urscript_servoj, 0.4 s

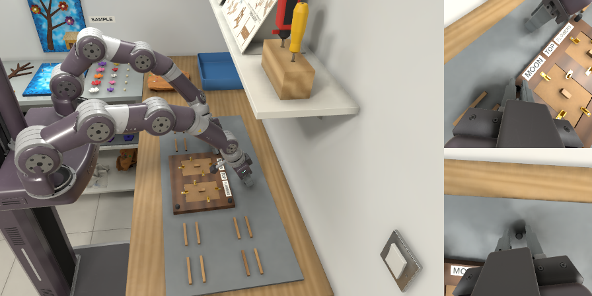R joints -14 70 15 47 -1 23 0, 669 -33 827, 40 10 -91, 25 -97 1, 32. L joints 7 41 57 45 62 37 -115, 581 133 846, 33 -49 -81, -83 -55 0, 13. Torso joints 732. Base. Camera 398 -914 1709, 15 77 -62, 99 -16 3
servoj([-0.2521, 1.2223, 0.2678, 0.8184, -0.0115, 0.4033, 0.0046]) # right
rq_move(167) # right
servoj([0.1201, 0.7111, 0.9870, 0.7878, 1.0843, 0.6392, -2.0044]) # left
rq_move(219) # left
set_torso([0.732])
set_base([0.000, 0.000, 0.0000])

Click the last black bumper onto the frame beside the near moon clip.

servoj([-0.2509, 1.2385, 0.2568, 0.8025, -0.0085, 0.4169, 0.0006]) # right
rq_move(254) # right
servoj([0.1118, 0.7801, 0.9665, 0.7466, 1.0866, 0.6319, -2.0014]) # left
rq_move(255) # left
set_base([0.000, 0.000, -0.0001])
